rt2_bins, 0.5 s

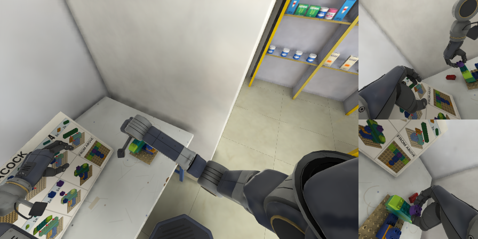R 540 74 119, 24 -23 -94, 71 71 0, 25, tips 15 25 124, 24 64 125, 6 66 125, -10 42 56, -22 42 51. L 440 309 216, 54 -21 -82, -76 29 -58, 45, tips 15 -17 124, 23 -77 125, 6 -77 125, -10 -40 66, -21 -39 60. Base. Head -15 50. Camera 107 -19 711, 61 -17 -77, -27 -96 0

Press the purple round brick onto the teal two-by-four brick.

0 128 128 124 128 128 128 229 128 128 128 128 128 128 128 128 128 128 128 128 128 128 128 128 128 128 128 128 128 134 128 128 128 128 128 128 128 128 128 128 128 128 128 128 128 128 128 128 128 128
